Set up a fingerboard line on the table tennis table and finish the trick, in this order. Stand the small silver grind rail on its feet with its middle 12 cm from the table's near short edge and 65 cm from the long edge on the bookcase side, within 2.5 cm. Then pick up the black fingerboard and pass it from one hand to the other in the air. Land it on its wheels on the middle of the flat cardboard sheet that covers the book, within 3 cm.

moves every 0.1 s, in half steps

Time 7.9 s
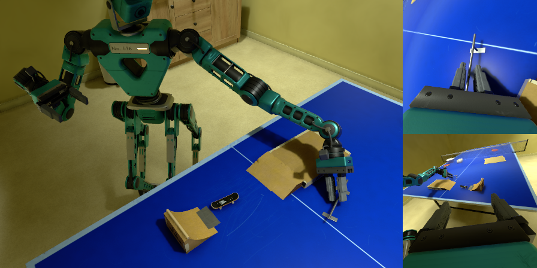C541 R397630430582526449447501415094e344677498 L601690378502567426435557550021e546646468

hold
hold
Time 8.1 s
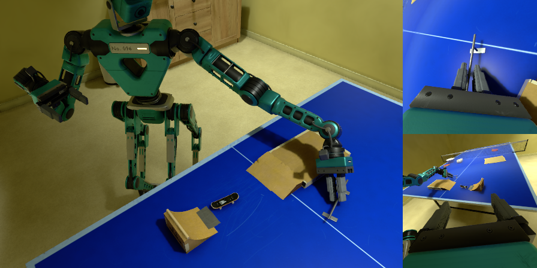C541 R397630430582526450448501415094e344677498 L601690377502567426435557550013e546646468

hold
hold
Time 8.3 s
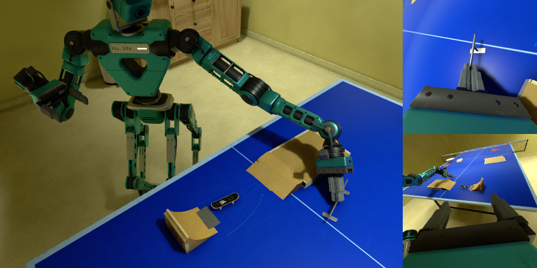C541 R397630430582526450448501415094e344677498 L601690377502567426435557550005e546646468

hold
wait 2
L500484500
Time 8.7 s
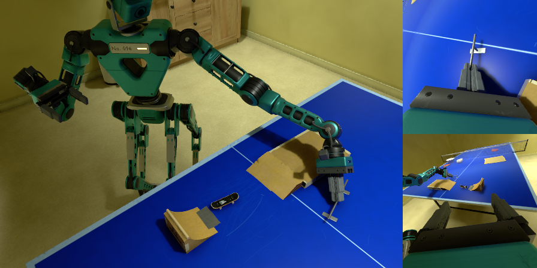C541 R397630430582526450448501415094e344677498 L601690377502567426435557550005e546646468

L500466500
L500448500
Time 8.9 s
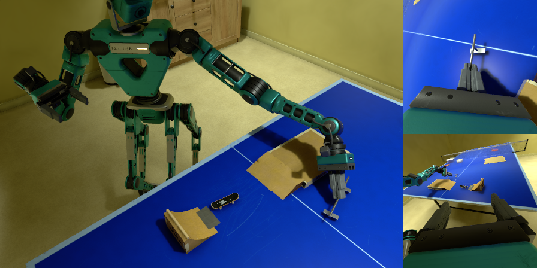C541 R397630430582526450448501415094e344677498 L601685377502567426435557550005e547646469

L500444500
L500454500
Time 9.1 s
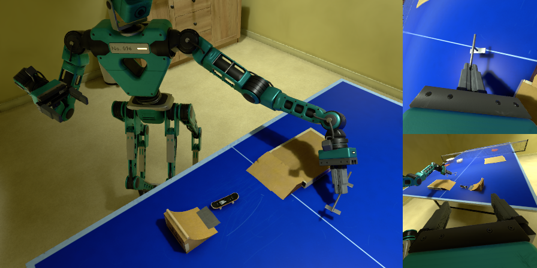C541 R397630430582526450448501415094e344677498 L601680377502567426435557550005e548645470

L500470500e500498500
L500486500
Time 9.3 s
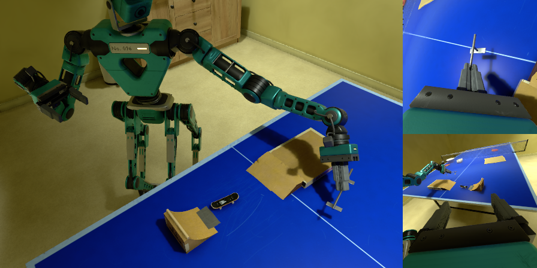C541 R397630430582526450448501415094e344677498 L601677378502567426435557550005e548645470

hold
hold
hold
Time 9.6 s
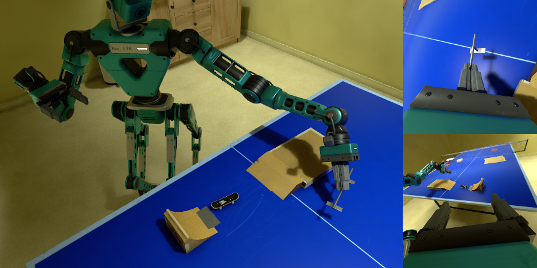C541 R397630430582526450448501415094e344677498 L601676377502567426435557550005e548645470

L478496509500502500500
L449494519500504500500
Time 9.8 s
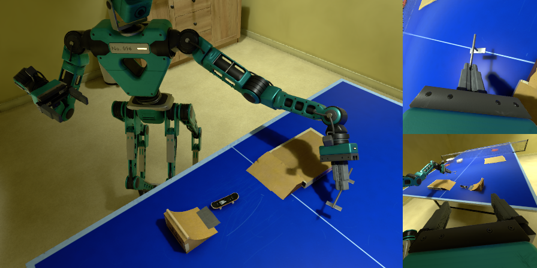C541 R398631430582526450448501415094e344677498 L599676378502567426435557550005e548647472

L425494529500506500500e491564562
L411494536500508500500e485564564
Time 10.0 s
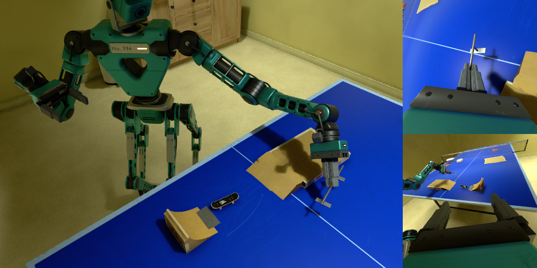C541 R398630430582526450448501415094e344677498 L594675380501567426436558551005e547654479

L402492541500510500500e483558563
L400494542501510502500e479550558
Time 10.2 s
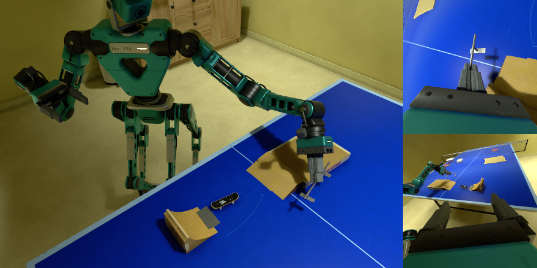C541 R397630430582526450448501415094e344677498 L584675384499567426438558553005e545660486

L400496542501510502500e477544552
L399498540500510500500e474542549
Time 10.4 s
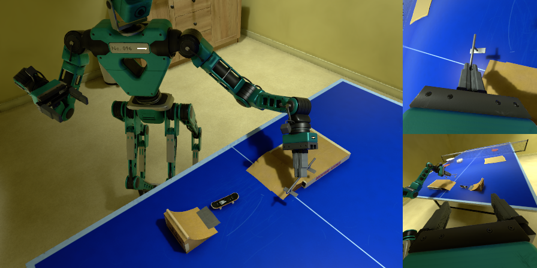C541 R398630430582526450448501415094e344677498 L570674390495567426440557556005e543665492

L399500540500510500500e472538543
L399502540501510502500e470534542
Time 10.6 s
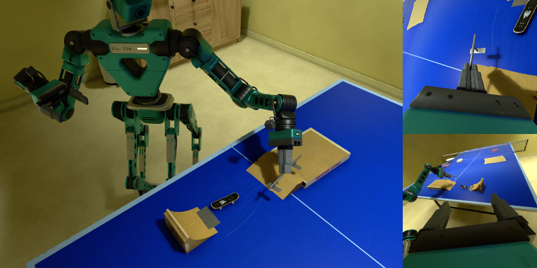C541 R398631430582526450448501415094e344677498 L562674393494567426442558557005e540670497

L399506540501510502500e470530542
L399510540500510500500e467530540
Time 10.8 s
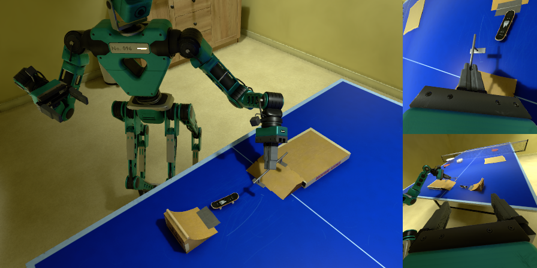C541 R398630430582526450448501415094e344677498 L548674399490567427444557560005e537673502

L399512540500510500500e465528539
L399516540501510502500e465526539
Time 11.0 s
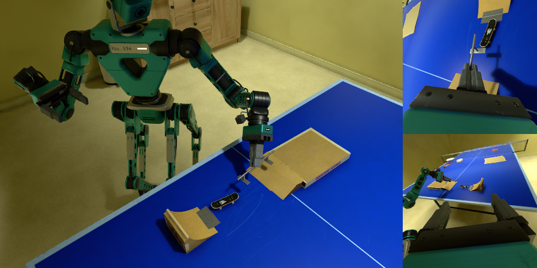C541 R397630430582526450448501415094e344677498 L537676404488567427447558562005e533676506

L401520539501510502500e463522540
L411524536500510500500e463520540
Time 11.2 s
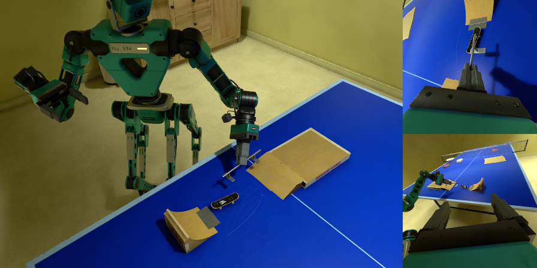C541 R397631430582526450448501415094e344677498 L529677407486567427448557563005e528679511

L441540524
L470558512
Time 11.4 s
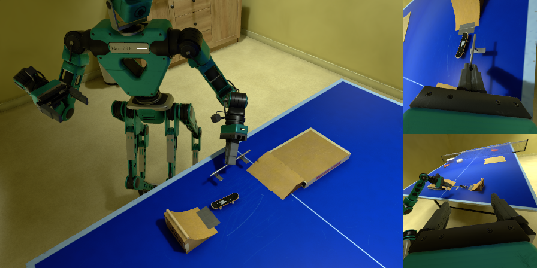C541 R397630430582526450448501415094e344677498 L519682411484567428450558565005e525680515

L489552504
L496534501
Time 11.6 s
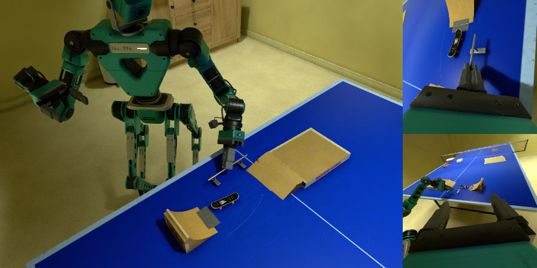C541 R397630430582526450448501415094e344677498 L518688411483567428450557565005e522681518

L500518500500502500500
L502508499500500500517
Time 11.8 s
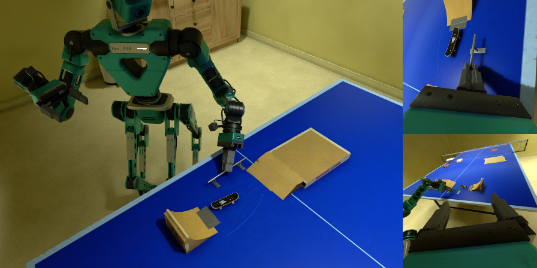C541 R397630430582526450448501415094e344677498 L518690411483567428451557565005e521681519

L502502499500500500500
hold
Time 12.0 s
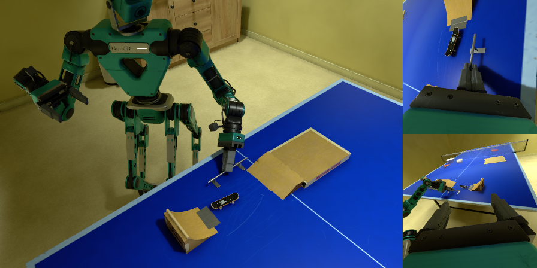C541 R397630430582526449448501415094e344677498 L518690411483567428450557565008e521681519

hold
hold
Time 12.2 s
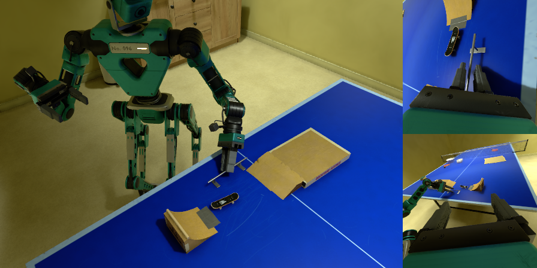C541 R397630430582526450448501415094e344677498 L518690411483567428450557565022e521681519

hold
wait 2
L499482517
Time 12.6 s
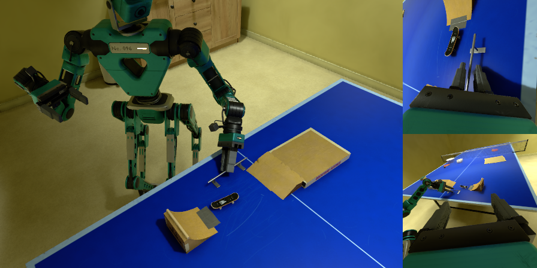C541 R397630430582526450448501415094e344677498 L518690411483567428451557565022e521681519

L499462528501500502506
L498450513506504511500
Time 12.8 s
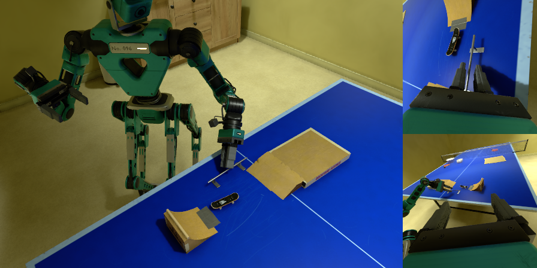C541 R397630430582526450448501415094e344677498 L518686414482567428450557565022e522681521

L497448486511510520513e538488443
L498454463514512525500e542486417
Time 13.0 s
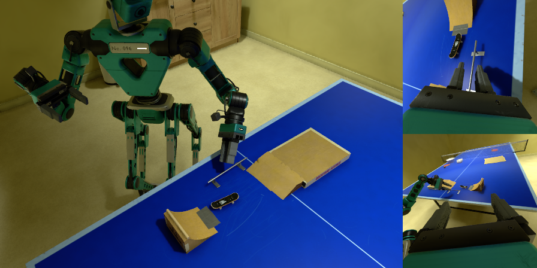C541 R397630430582526449448501415094e344677498 L517680413475568431449551569032e527679515

L500466449515514527507e539480407
L500478443516514528500e529476410
